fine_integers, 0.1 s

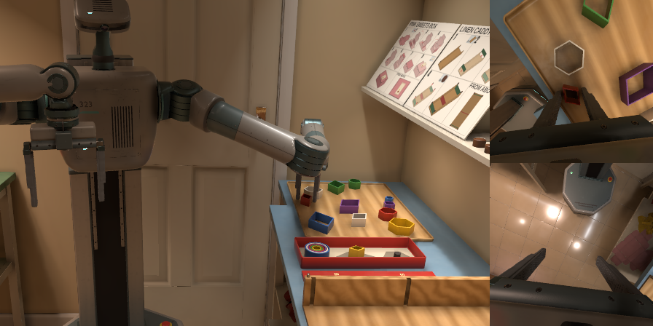R 510 -114 274, 0 0 -100, 0 100 0, 128. L 59 699 31, -1 0 -100, 62 79 -1, 51. Base. Camera 1619 -95 694, -90 32 -30, 32 95 4
50965,-11418,27425,-6,-31396,8,12800,5895,69891,3061,-10265,-29611,42,5123,0,0,0

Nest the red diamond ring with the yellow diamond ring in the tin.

50957,-11427,27425,-7,-31406,-7,12800,5920,69902,3087,-10271,-29611,35,3023,0,-3,-4
